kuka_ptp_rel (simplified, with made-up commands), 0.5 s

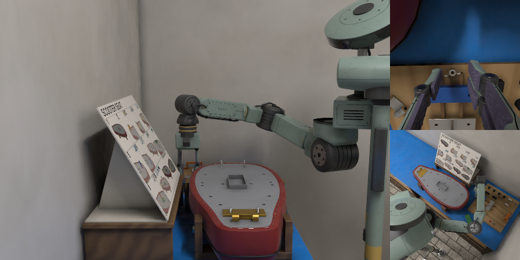R joints 49 101 -77 101 -76 100 -54, 714 26 76, 0 0 -100, 94 33 0, 38. Torso joints 556. Base. Camera 134 1350 451, 38 -91 -15, -92 -38 -2

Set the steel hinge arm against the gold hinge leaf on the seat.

PTP_REL {A1 1.90, A2 0.32, A3 0.45, A4 1.53, A5 0.71, A6 0.05, A7 3.50}
GRIP(16.9)
